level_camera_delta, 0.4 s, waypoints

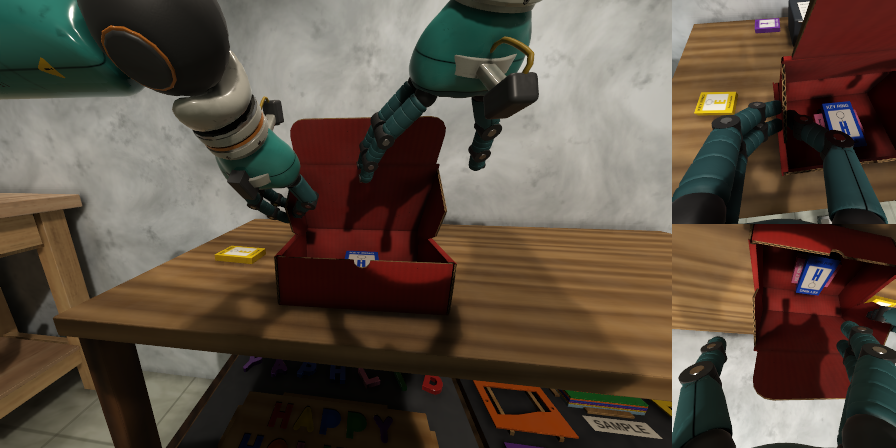R 105 -3 293, -3 74 67, -100 4 -9, 126, tips 0 -75 145, 12 70 147, -12 69 148. L -67 67 343, 16 63 76, 97 6 -25, 0, tips 0 7 145, 12 -9 146, -12 -7 146. Base. Head 3 14. Camera 195, 0 25 97, 100 0 0

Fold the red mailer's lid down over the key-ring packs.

R464419522464508515500t500499500i500504499m500505499 L500502501499500501500t500489494i500511496m500508496 B500500500
